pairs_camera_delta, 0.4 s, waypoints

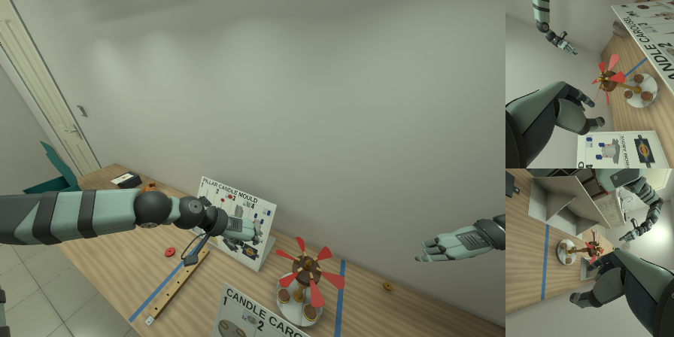R 466 231 443, -8 61 79, -98 10 -17, 33, tips 13 7 104, 13 71 105, 5 36 62, -9 34 55. L -14 209 474, 18 66 73, -98 11 14, 13, tips 12 -21 104, 13 -58 105, 5 -36 62, -8 -34 56. Base. Camera 747, 0 -86 -51

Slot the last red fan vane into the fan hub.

R: position x=+0 y=+0 z=+0 grip=+1 thumb thumb_x=+0 thumb_y=-1 thumb_z=+0 index index_x=+0 index_y=+0 index_z=+0 middle middle_x=+0 middle_y=+0 middle_z=+0 ring ring_x=+1 ring_y=+0 ring_z=-1 | L: position x=-25 y=-7 z=+2 rotation rx=-0.1 ry=+0.2 rz=+0.3 grip=+1 thumb thumb_x=+0 thumb_y=+0 thumb_z=+0 index index_x=+0 index_y=-1 index_z=+0 middle middle_x=+0 middle_y=+0 middle_z=+0 ring ring_x=+0 ring_y=+0 ring_z=-1 | base forward=+0 left=+0 turn_left=+0.0
